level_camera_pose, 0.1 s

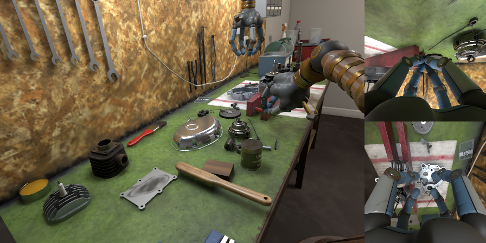R 293 130 1030, -3 100 0, -10 0 100, 49, tips 0 -34 179, 35 0 179, 0 35 179, -35 0 179. L 297 307 729, -25 72 65, -47 50 -73, 0, tips 0 10 181, 13 -2 181, 1 -9 181, -10 0 181. Camera 387, -4 41 91, 99 10 0
R573533507497600500490500600049t500500500i500500500m500500500r500500500 L574577432475572565453550427000t500500500i500500500m500500500r500500500

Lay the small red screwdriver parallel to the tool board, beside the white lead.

R573536508497600500490500600049 Lt500485491i477502486m499521487r521500487
